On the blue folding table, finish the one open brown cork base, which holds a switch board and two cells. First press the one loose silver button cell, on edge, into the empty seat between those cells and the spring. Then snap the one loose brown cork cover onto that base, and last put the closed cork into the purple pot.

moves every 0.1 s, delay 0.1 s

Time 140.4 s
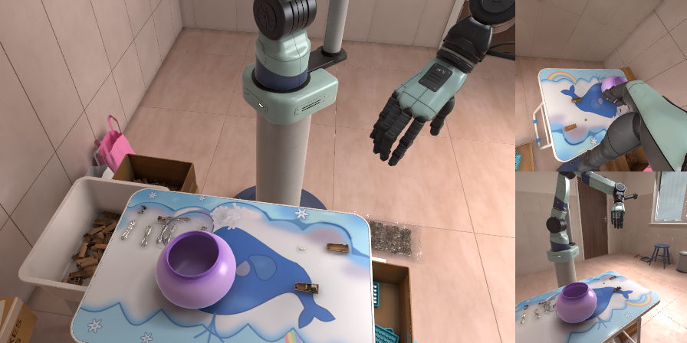C548 R568620377500600500420500441096t515488623i521606624m504606625r487607622l472604602e539527467

hold
Rm500498500
Ri498500500m500481499r500489501l500498501
Ri496500500m500456485r500458494l502476507
Ri495500500m502446462r502437467l506446496
Rm502461457r503451448l507440468
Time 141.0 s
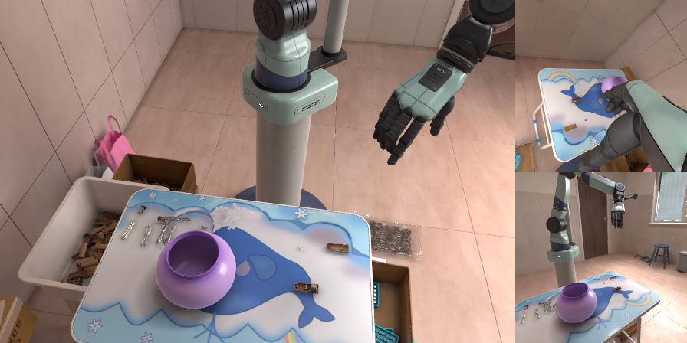C548 R568620377500600500420500441080t515488623i517606624m504560608r488560612l474575609e539527467

Ri498500500m502484470r502479458l505463455
Rl501490466
Rm500499494
Rt500501500i500499500m500500496r500501495l500501494
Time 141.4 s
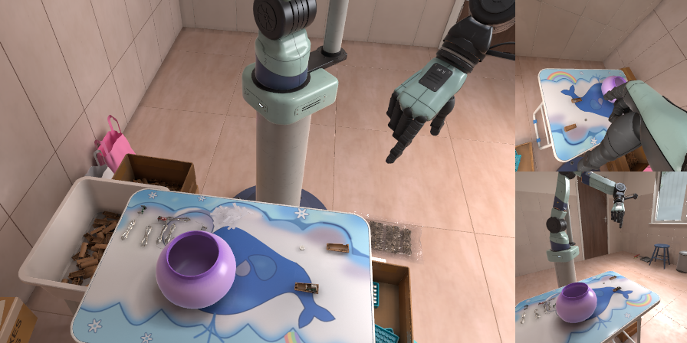C548 R568620377500600500420500441072t515488623i515605624m506544577r490540570l478538563e539527467

R498503500499499500500t500512501i500489501m500500497
R495507500499498499500t500515501i500487501
R489515501497495498500t500513498i500485494r500500499
R483524501496492496500t500511492i500486486
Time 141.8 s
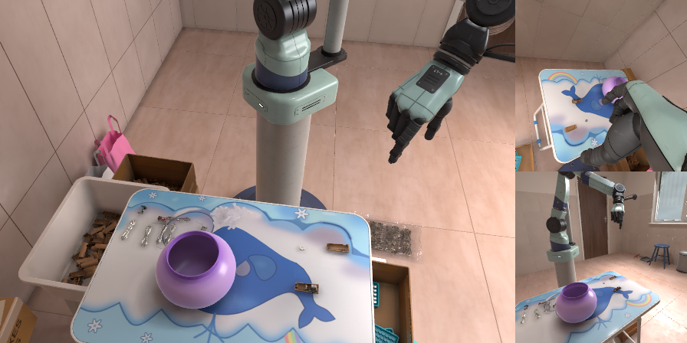C548 R567622377501600499421500439049t515503624i515590624m506544574r490540566l478539560e538527467

R475535501493488494500t501512484i501487484
R468545501492485492500t501510485i501490489
R463553502491483491500t500511490i501490496
R461556502490482490500t500511496i501490499
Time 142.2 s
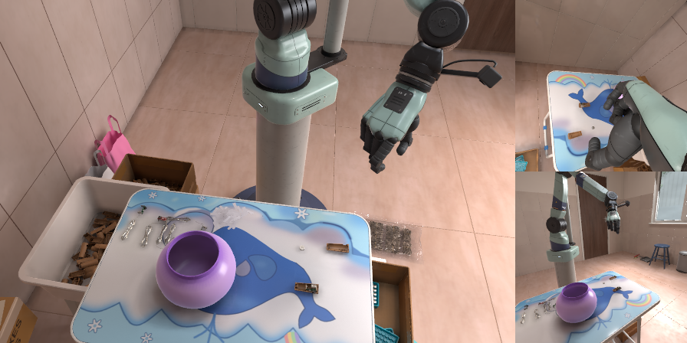C548 R557636377510599491432500427027t516517607i517574608m506544574r490540566l478539560e534525470

R467548503492484491500t501512499i501495500
R478534504495489493500t501506500i500498500e509503494
R488520503498493495500t500501499i501495498m500500499r500500499l501501499e511503496
R492512501498496497500t500497500i500497500m500499500r500499500l501500500
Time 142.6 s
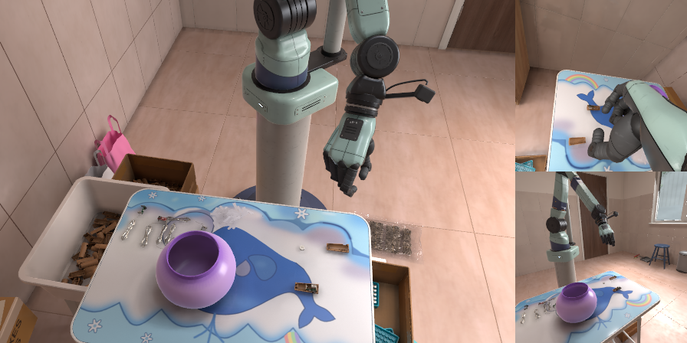C548 R549649377521597486444500417014t517527606i517567607m506544574r490540566l479539559e536526468

R492511500498496498500t500501500m500500501r500500501
R492511500498497498500t500502500i500497500m501500500r500501500
R492511500499497498500t501511496i502489495m500500497r500500497l500500498
R492511501499497498500t501503499i501497499m500500499r500500499l500500499
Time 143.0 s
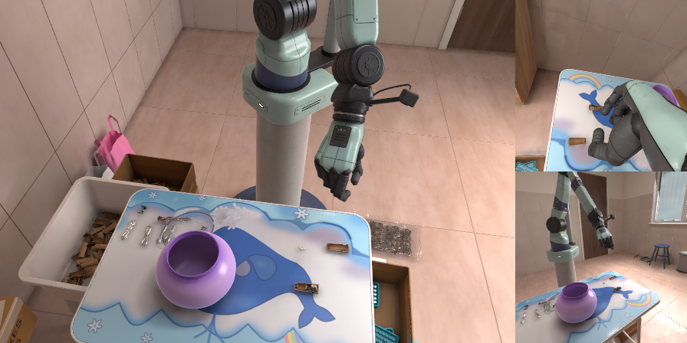C548 R546653377524596485448500415008t517530605i518561606m507543573r490541565l479539559e540528466

R491513502500497498500t500499501i499504502m500500501r500500501l500500501e484502484
R491514502500496498500l500500501e468501479
R492512500499496497500i499504501e456501477
R493512500498496497500e450503476
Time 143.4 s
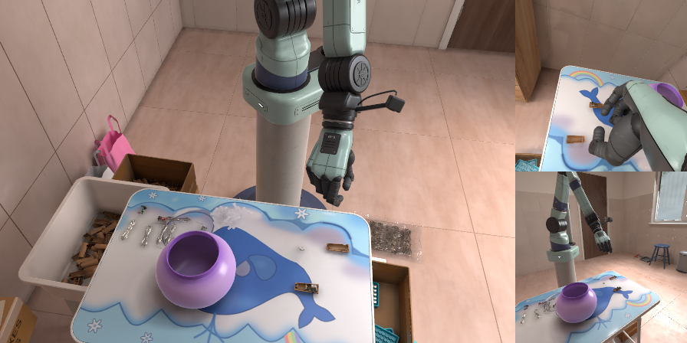C548 R543658378527595486451501413010t517529606i517565608m507543574r490540566l479539560e531528459

R494512500498497497500e447506476
R493513500498497497500e446509475
R493513500498497497500e447512477
R492513500498497497500e450514478
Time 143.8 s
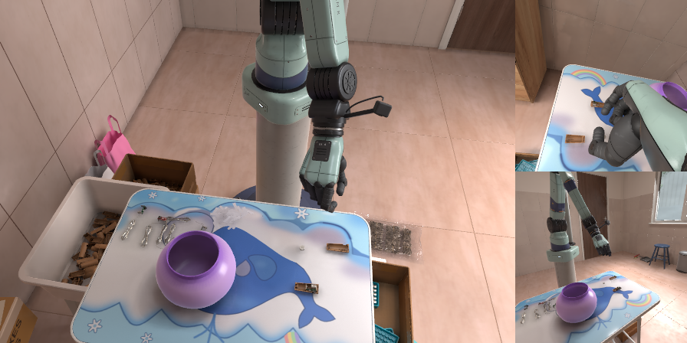C548 R541662378530594485455500411011t517529606i517565607m507543574r490540566l479539559e514531451

R492514500498497496500e452516480
R492514500498497496500e455518482
R491518500498497496500e450524480
R486530501498496494500e430541472
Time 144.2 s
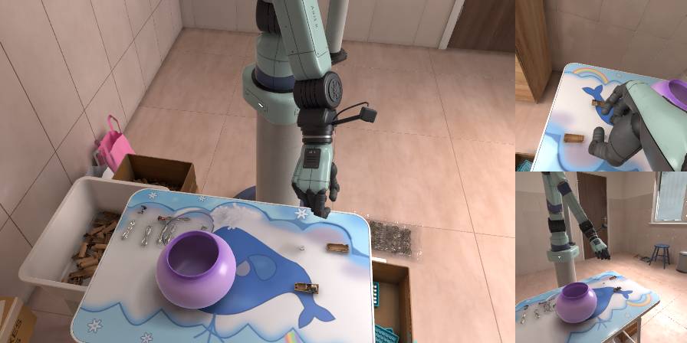C548 R538667378535592484458500409011t517529606i517565607m507543574r490540566l479539559e498537444

R482542501497496492500e410563468
R482546501496497491500e406575473
R485543501496499492500e409584485
R488539501497500493500e409594501
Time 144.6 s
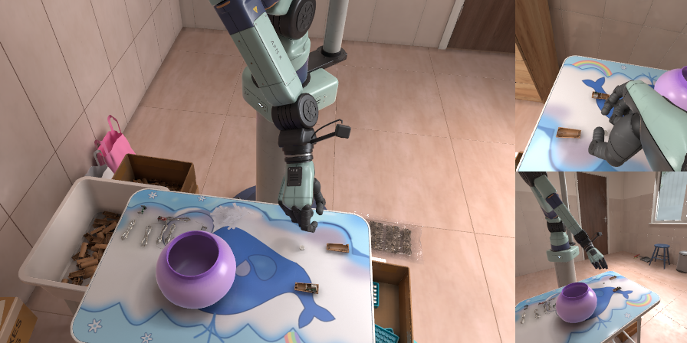C548 R533682378543588482462500408011t517529606i517565607m507543574r490540566l479539559e468560434

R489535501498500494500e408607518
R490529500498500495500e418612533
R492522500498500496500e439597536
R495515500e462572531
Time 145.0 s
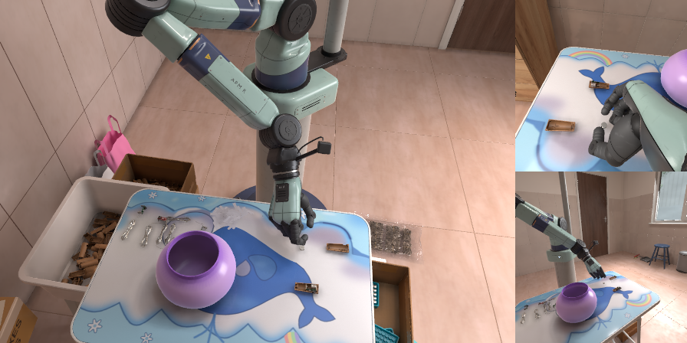C548 R530692378549585481462501408011t517529606i517565607m507543574r490540566l479539559e440595442

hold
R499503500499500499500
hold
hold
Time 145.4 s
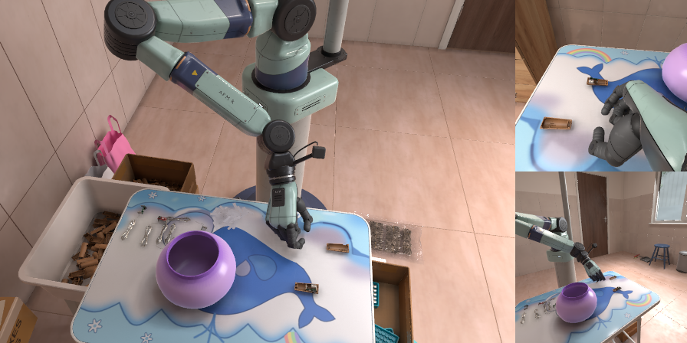C548 R529694378550584479462500408011t517529606i517565607m507543574r490540566l479539559e435606447

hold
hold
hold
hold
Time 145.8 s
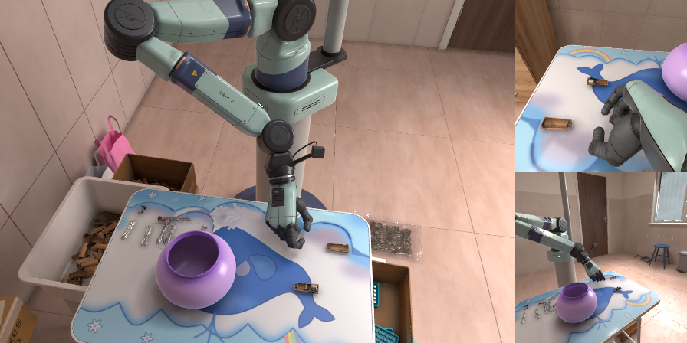C548 R529694378550584479462500408011t517529606i517565607m507543574r490540566l479539559e435606447

hold
R497501503e496506506
R494501507e491514516
R487502515e483526533
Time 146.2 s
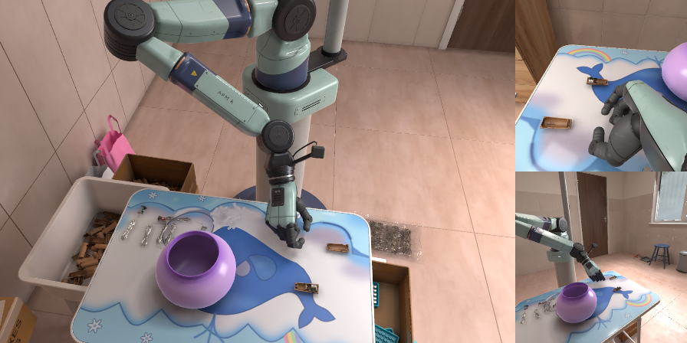C548 R528695379550584479462500408011t517529606i517565607m507543574r490540566l479539559e433608449

R483502521e478534548
R479503527e477539560
R477503529e481537566
R476503529e486531566
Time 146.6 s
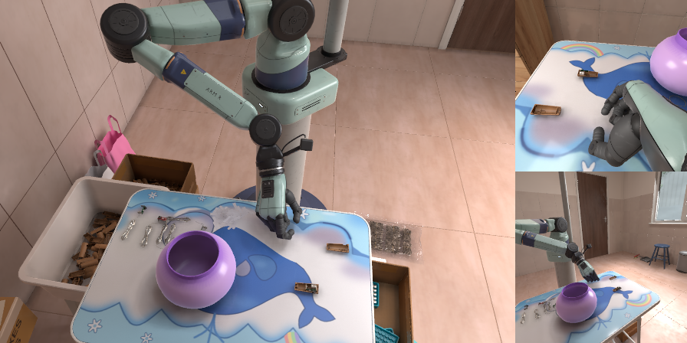C548 R521695387550584479462500408011t517529606i517565607m507543574r490540566l479539559e426620468

R478503527e491522561
R483503522e495514547
R488502516500500500500e498507532
Re499503517
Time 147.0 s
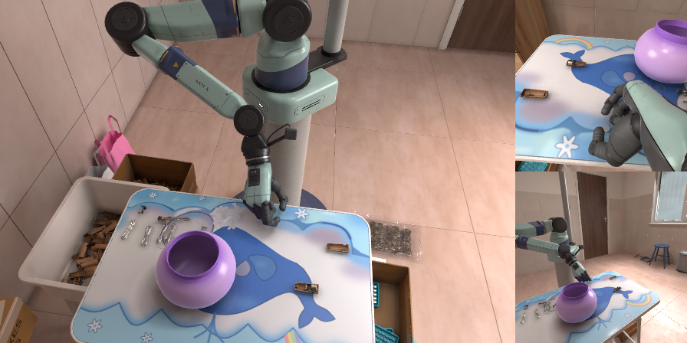C548 R515696395550584479462500408011t517529606i517565607m507543574r490540566l479539559e423626486

hold
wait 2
R499501499
R499503498
R498505497
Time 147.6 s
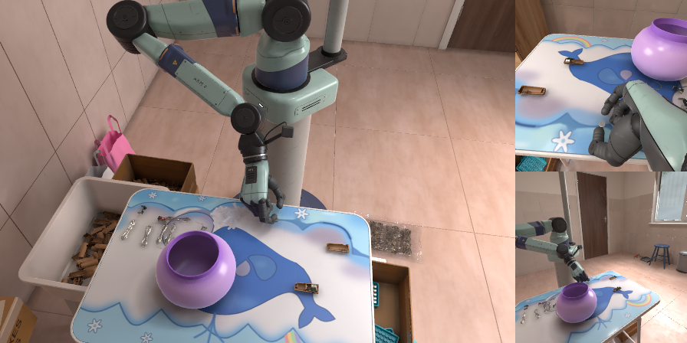C548 R514697396550584479462500408011t517529606i517565607m507543574r490540566l479539559e423626487

R499506497e501509501
R498506497e501510502
R499506497e501510503
R499506497e501510503
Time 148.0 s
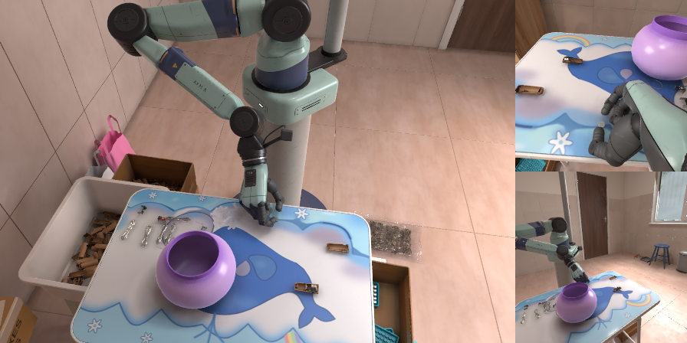C548 R513699395550584479462500408011t517529606i517565607m507543574r490540566l479539559e424629488

R500506499e502513504
R500506500e502514506
R500505500e502512506
R500505500e502510504
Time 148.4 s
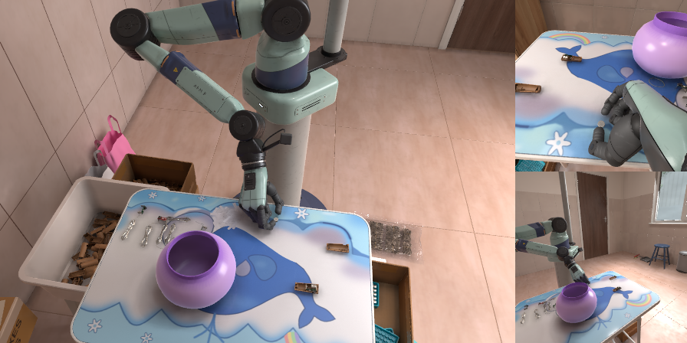C548 R513701394550584479461500408011t517529606i517565607m507543574r490540566l479539559e424634489

Re502508504
R500503500
R500502500
R500503500e501506503
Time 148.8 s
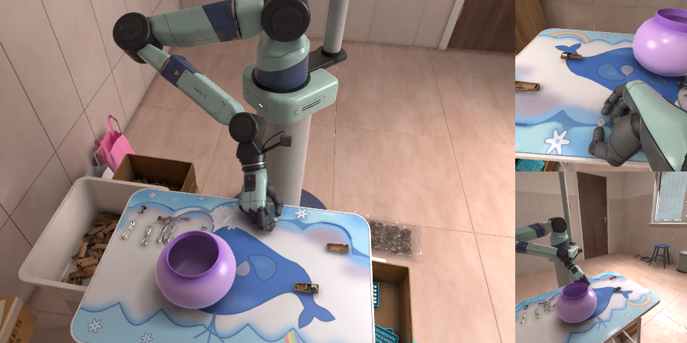C548 R513702394550584479462500408011t517529606i517565607m507543574r490540566l479539559e425636490

R500503500e502507504
R500500500e500499500
Rt500499501
Ri500500501
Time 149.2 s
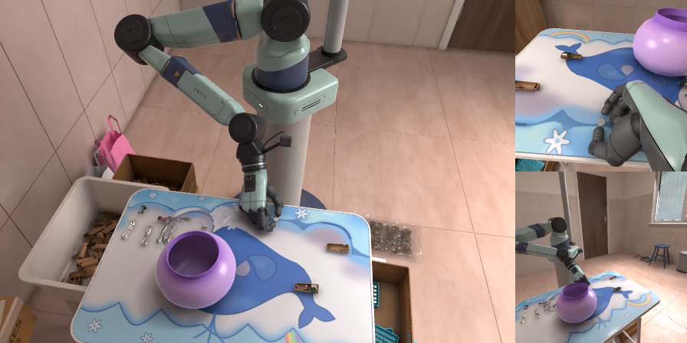C548 R513702394550584479462500408011t518529606i518565607m507543574r490540566l479539559e425636491

hold
hold
hold
Rt500504500i501495500
Rt500505500
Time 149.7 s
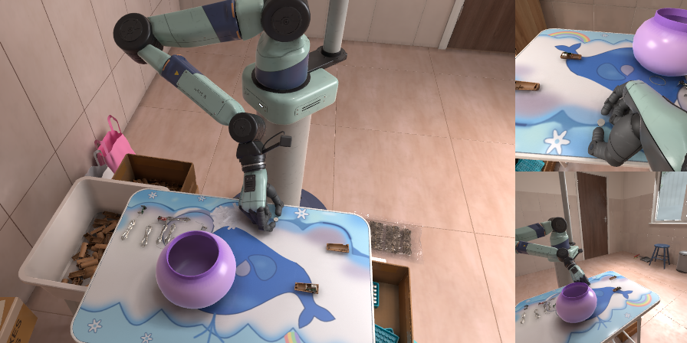C548 R513702394550584479462500408010t518529607i518564608m507543574r490540566l479539559e425636491

Ri501495500
Ri500495500
Rt499502500i500495500
Ri500495500
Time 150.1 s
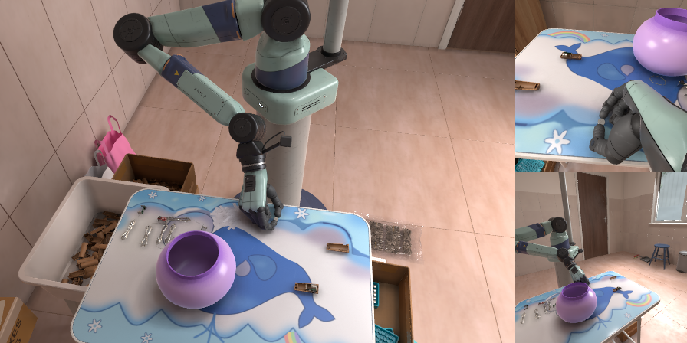C548 R513702394550584479462500408002t518534607i518557608m507543574r490540566l479539559e425636491

Rt500503500i501495500
Rt500500499i500498499r500500499
Rt500502498i500497497m500500497r500500497l500500498
Ri500498497l501500497
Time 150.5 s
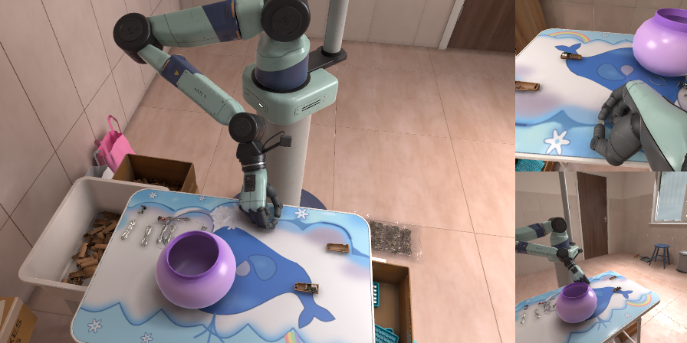C548 R513702394550584479462500408001t518533606i519556608m507543573r490540565l479539559e425636491

Rt500503499i500497499m500500497r500500497
R500499500m500500497r500500497l501501498
R500497499500500501500i501496499
R501495497502499504500m500500498r500501498l500501499
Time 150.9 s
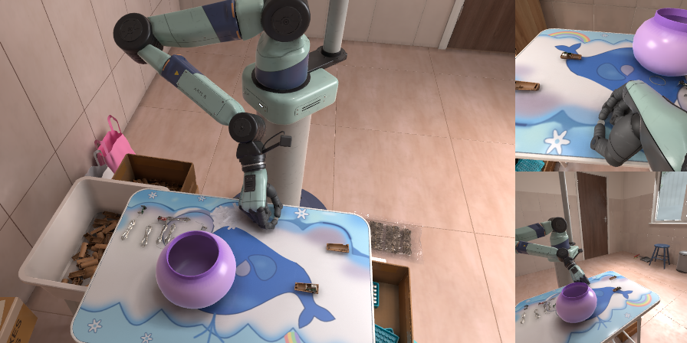C548 R513702394550584479461500408001t518534606i518556609m507543569r490540562l479540556e425636490

R502493495504498508500
R503493490508497516500
R505494486511496523500
R507496482513494529500
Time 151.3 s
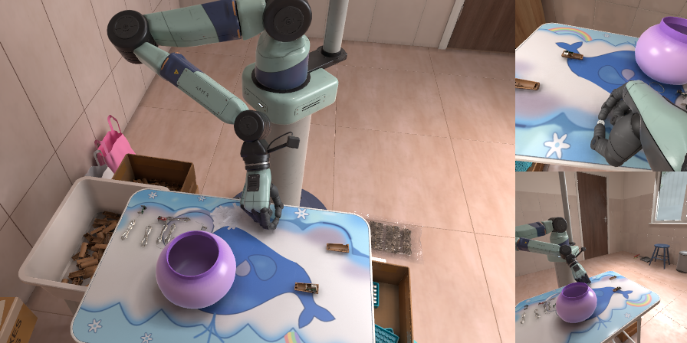C548 R514700392536592488464501407000t517534607i519555608m507543568r490541561l479540555e425626474

R508496481514493531500
R508496480514493532500
R508496480513493533500
R508497481512493533500t501504499m500501499l500500499
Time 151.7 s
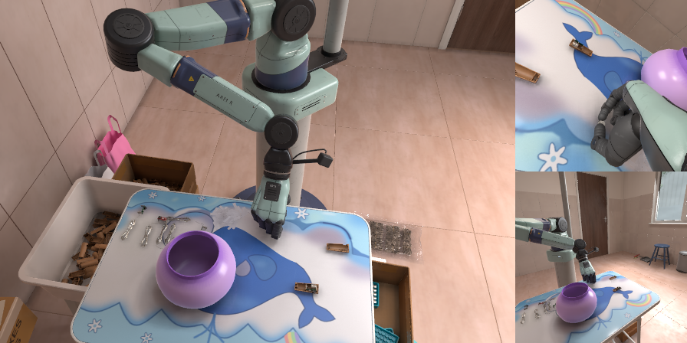C548 R515699386500600505471504404000t517534607i519554608m507543568r490541561l479540555e437610442

R508499481512493533500t501504498r500500499
R508500482512493533500t501505498i500497499m500500498r500501498l500500498
R508502483511492533500e565489443
R508502483511492533500l500501499e565495450
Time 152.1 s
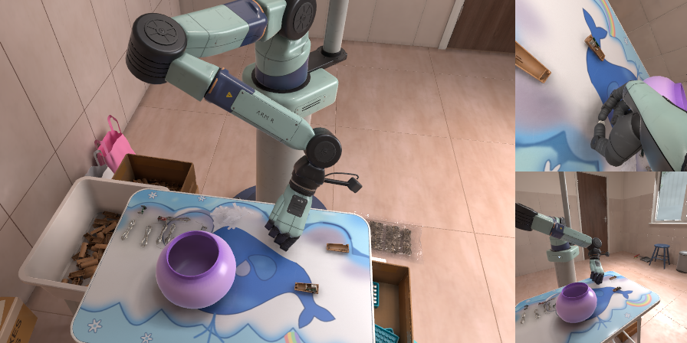C548 R516698380461591516477507403000t517534607i519554608m507544566r490542559l478540553e458603419

R507503483510492533500e566500457
R507502483509492533500e565503463
R507502485508492531500e566499468
R506502488507493525500e560494477
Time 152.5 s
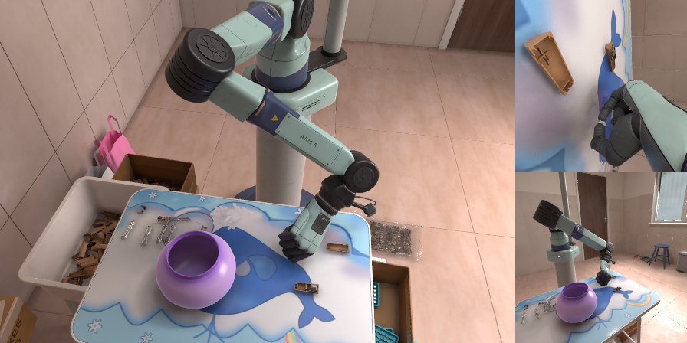C548 R517698374428566520483511402000t517534607i519554608m507544566r490542559l478541553e481603406

R504501491505495518500e546493485
R502500494502497510500t501504498m500501499
Rt501503498i500498499m499500500
R500500499500499501500m500500501r500500501l501499501
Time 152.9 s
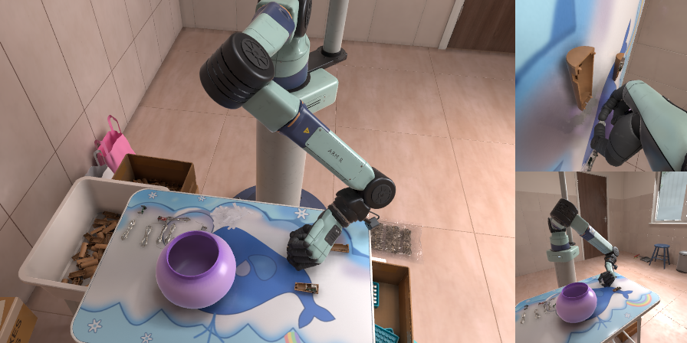C548 R518698372417553519486512402000t518534607i519554608m507544566r490542559l478541553e493601402

Rm500500502r500499501
Rt501504498
R500501500
R500502500
R500504500
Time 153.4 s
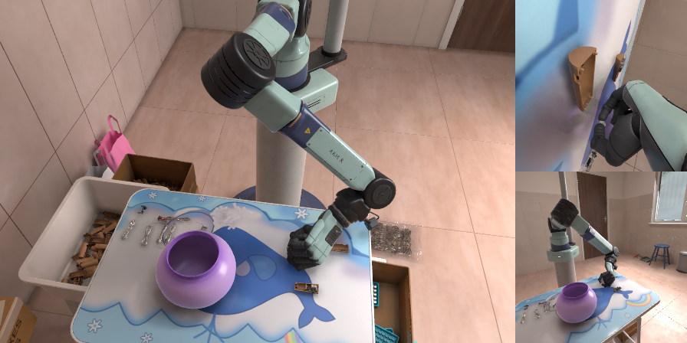C548 R518698372417553518486512402000t518534607i519554608m507544567r490541560l479540554e493601402

R500504500
R500504500
R500503500
R500503501
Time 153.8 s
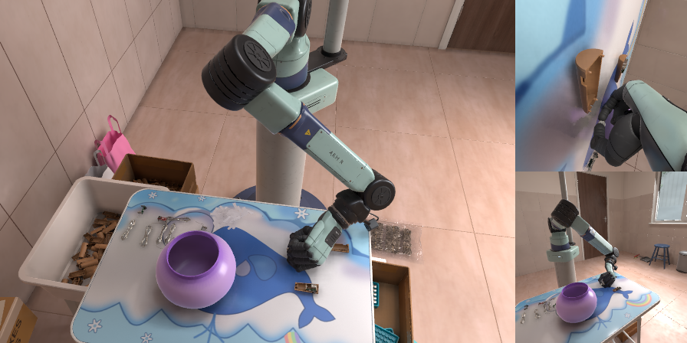C548 R518699372417553518486512402000t518534607i519554608m507544567r490541560l479540554e493602401

R500503501
hold
R500500500
hold
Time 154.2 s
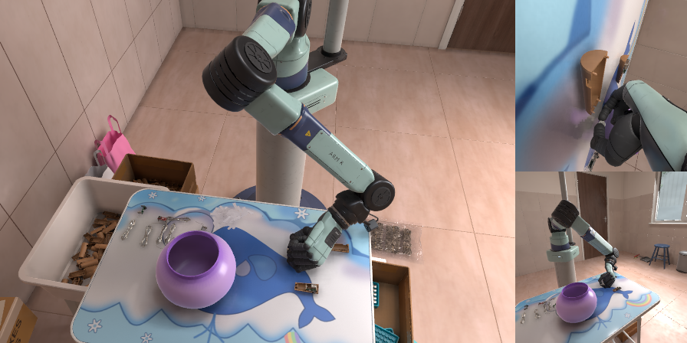C548 R518700372417553518486512402000t518534607i519554608m507544567r490541560l479540554e493602401

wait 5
R501500500
hold
R502500500t500503498i500499500r500500501l500500501
Rt500501499r500500501l500500501
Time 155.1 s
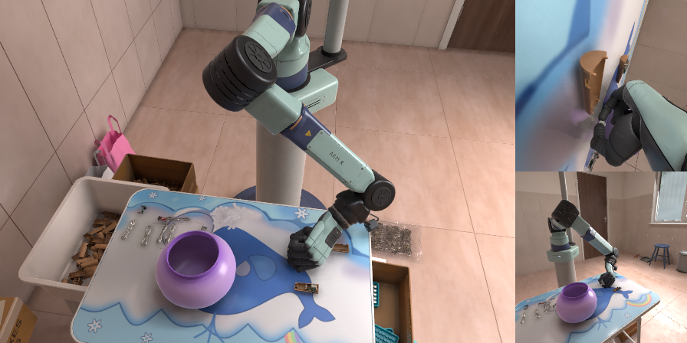C548 R518700372417553518486512402000t518534607i519554608m507544567r490541560l479540554e494602401

Rt500499500i500501500r500500499l500500499
Rt500497500i499503500r500500499l500500499
Rt500495500i499505500
Rt500497500
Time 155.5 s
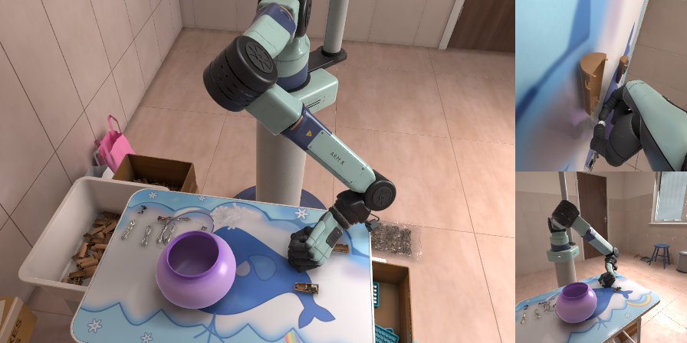C548 R518700372417553518486512402003t518532607i519556608m507544568r490541559l478540554e494602401

Rt500499500
Rt500501500i500502500
hold
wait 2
R500498500
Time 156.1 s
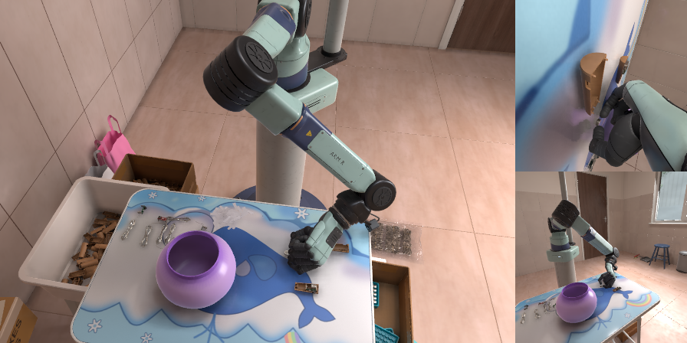C548 R518700372417553518486512402007t518531607i518560608m507544568r490541559l478540554e494602401

R501496500500501500500
R501492500499503497500i499501500r500500501
R501489500497507493500t500501500i499502500m500499503r500500502l500500502e496485504
R499488500494515486500m500500502r500499505l500500503e489480507
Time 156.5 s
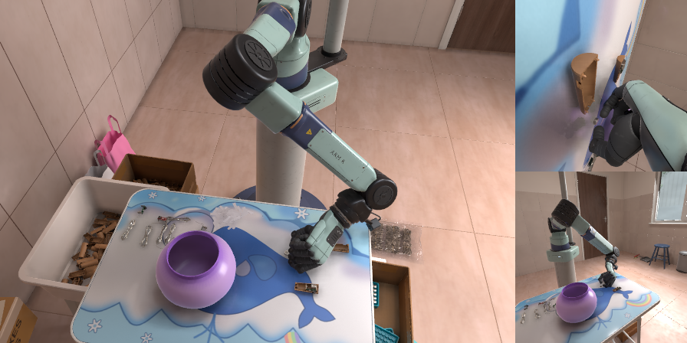C548 R519698372419555520483512402007t518531607i518561608m507544568r491541560l478540554e493600402

R499489501490523480500i500501500m500500505l500500503
R497490502486529475500m500499503
R497491503482531473500m500499503r500500502l500500502
R496492503479532474500m500500502e456501519
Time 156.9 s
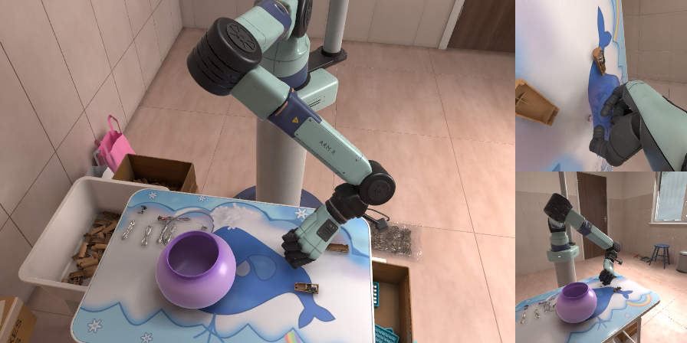C548 R519695373446578531457505410006t518532607i518562608m507543573r491540565l478540558e483595406

R497493503478532477500e460504518
R497496503478534482500l501499501e470509513
R498498504479537488500e482512507
R498500504481540494500e500507499
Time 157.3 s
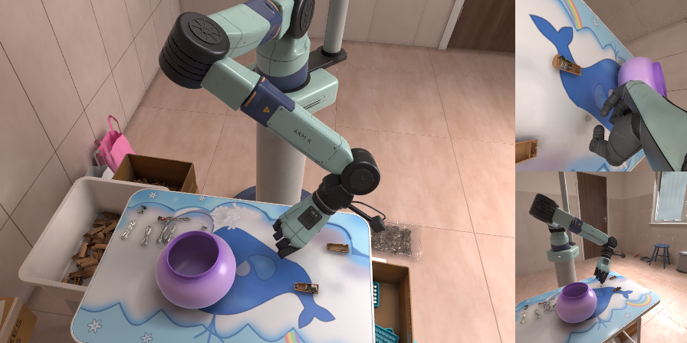C548 R519694374478595523425498434006t518532607i518562608m507543574r491540566l479539559e472598411

R499502503483542498500e514499493
R499502502484542502500e526490489
R500503502485542504500e532487487
R500503502486541506500e538482487
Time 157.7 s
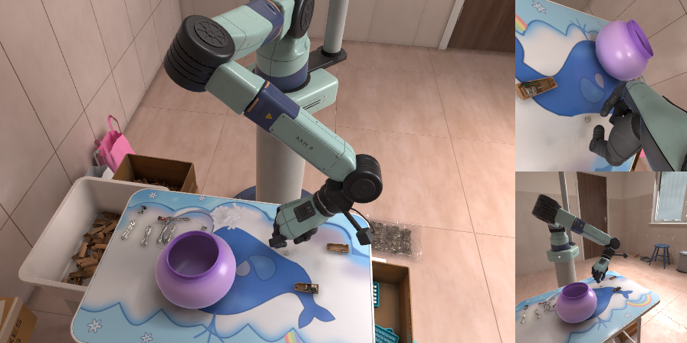C548 R519695375487599511403490480006t518532607i518562608m507543574r491540566l479539559e478596408

R500503502488538507500e541479489
R500501501491530506500e538479492
R500500501494521504500e529483495
R500500500497512502500e517490498
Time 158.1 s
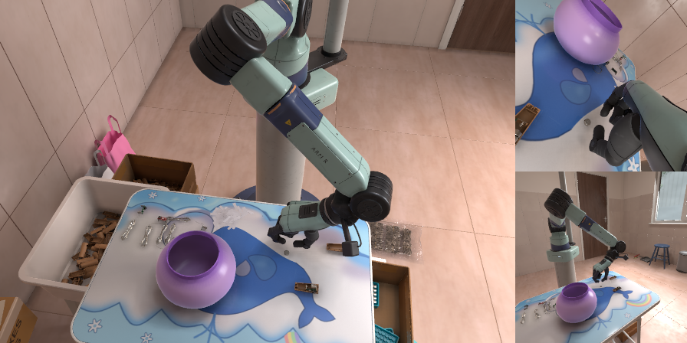C548 R519696375484599505404483520006t518532607i518562608m507543574r491540566l479539559e491589405

R500500500499505501500
hold
hold
hold
R500500500499496500500t500497500i500503500
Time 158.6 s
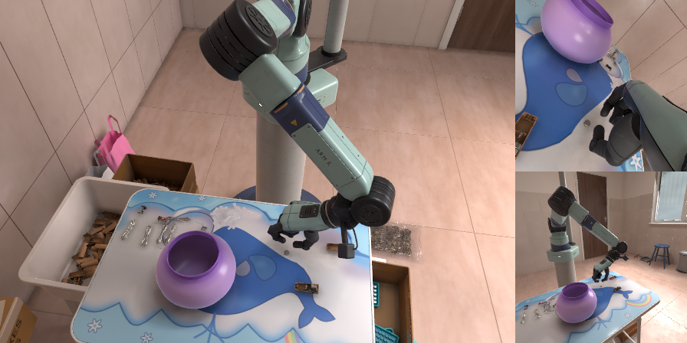C548 R519695375483598504405482525006t518532607i518562608m507543574r491540566l479539559e493588405

R499500500497492499500
R499500500493483498500
R498501499490476497500
R498501499488471495500e487479513
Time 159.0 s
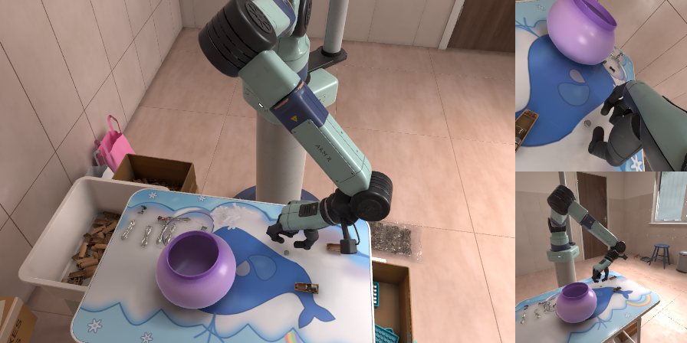C548 R519696374484599497402485513010t518529607i518565608m507543574r491540566l479539559e492584406

R497501499487468493500e481479515
R497501499487467492500e477480518
R498501499487467491500e475481519
R498503499486467490500e462493520
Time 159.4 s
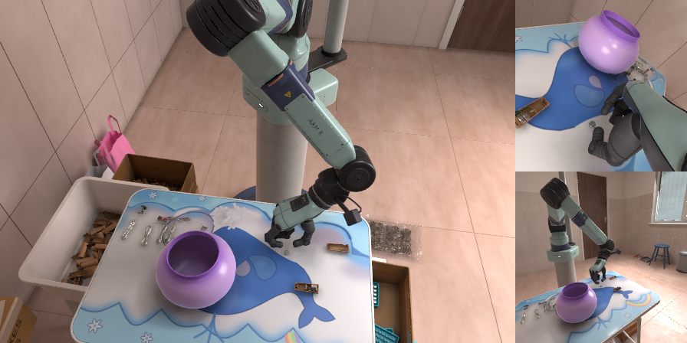C548 R518696373497598478403492478011t518529607i518565608m507543574r491540566l479539559e485577412

R497504499486468488500e445509524
R497505499485469487500e432522530
R498506498486471486500e426533536
R498506498488476487500e431538538
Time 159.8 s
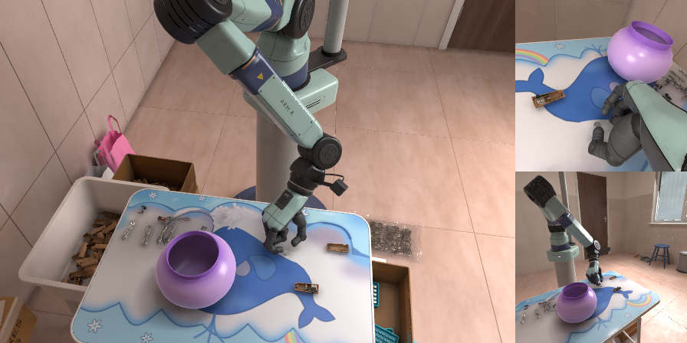C548 R519697372520592466418497443011t518529607i518565608m507543574r491540566l479539559e465582421

R498507498491482489500e442539536
R498507498494490493500e460534526
R498508499e475528516
R499507499e484523509
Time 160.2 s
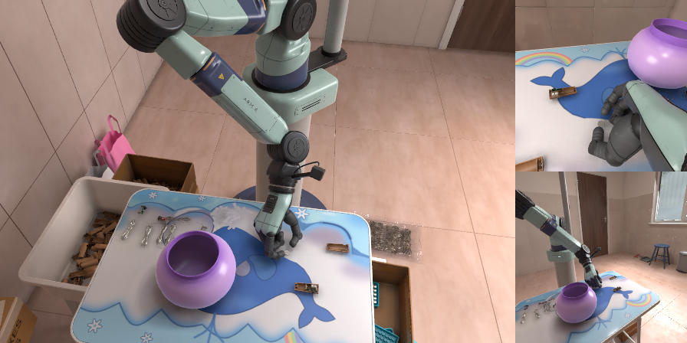C548 R519700371538585464431500428011t518529607i518565608m507543574r491540566l479539559e449593430

R499505499e489518507
hold
R499502500
hold
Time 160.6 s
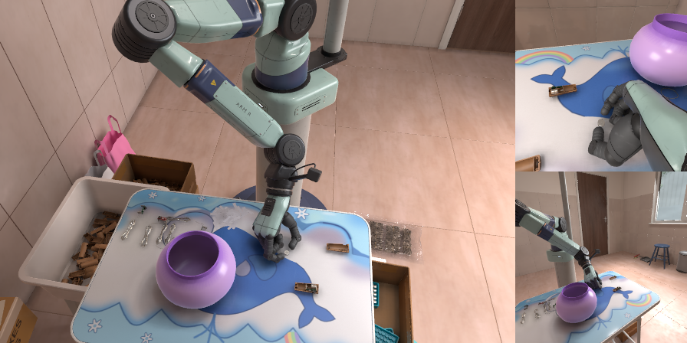C548 R519701371538585463431500428011t518529607i518565608m507543574r491540566l479539559e446598432

hold
hold
R500500499e497504503
R500500499500499500500t500505500i500495500e494507505
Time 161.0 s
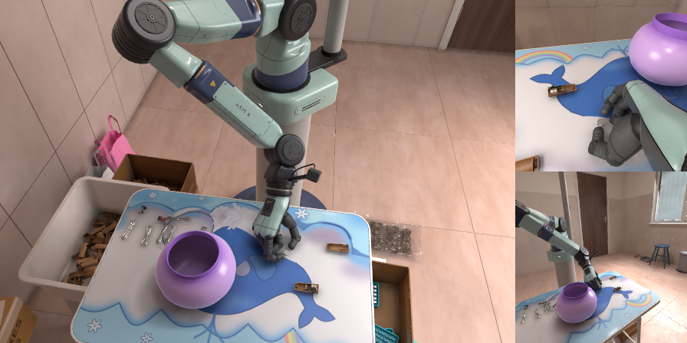C548 R519701371538585463431500428011t518529607i518565608m507543574r491540566l479539559e446599432

hold
R500500499i501495500
Ri501495500
Rt500501500i501495500
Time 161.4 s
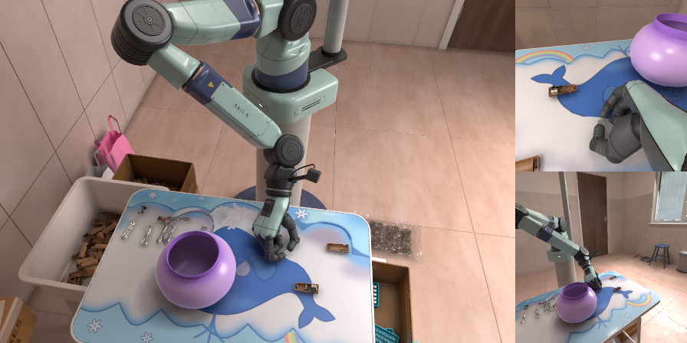C548 R519701371539585463431500427003t518534607i519559608m507543574r491540566l479539559e445600433

Rt500502500i500495500
Rt500503500i500495500
Rt500500499i500498499
Rt500502497i501497497m500500498r499500498l500501498
Rm500500497r499500497l500500497
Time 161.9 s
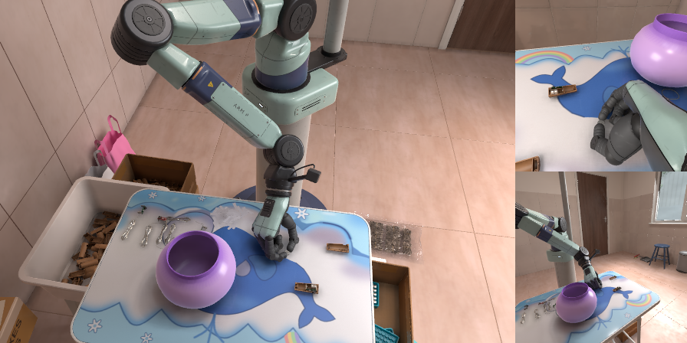C548 R519701371539585463431500427001t518534607i519556609m507543574r491540566l479539559e445600433

Rt500504498i500496498m500500497r500500497
Rm500500497r500500497l500500498
hold
Ri501495498m500500497r500501498l500501498
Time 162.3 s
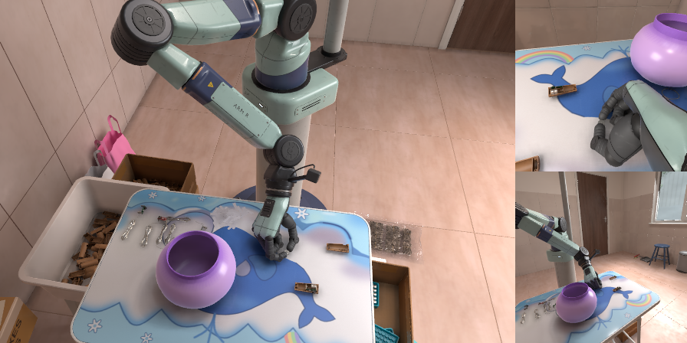C548 R519701371539585463431500427001t518534606i518556609m507544570r490540562l479539556e445600433

hold
hold
R500498500e497504503
R500497500e496504504
